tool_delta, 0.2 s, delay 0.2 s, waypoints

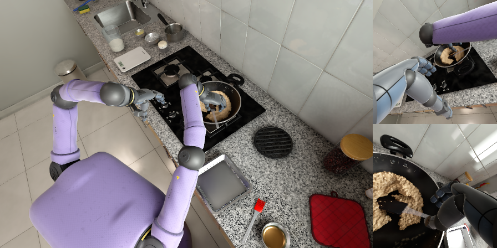R 35 747 564, 1 100 -5, 100 -1 -6, 36, tips 17 15 106, 26 66 106, 7 66 106. L -206 612 479, 0 100 0, -57 0 -82, 83, tips 17 11 104, 26 -92 107, 7 -92 107. Camera 891, -10 83 54, 99 12 0

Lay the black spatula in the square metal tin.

R500500503500500500501t500499500i500501500m500501500 L500500500500500500500
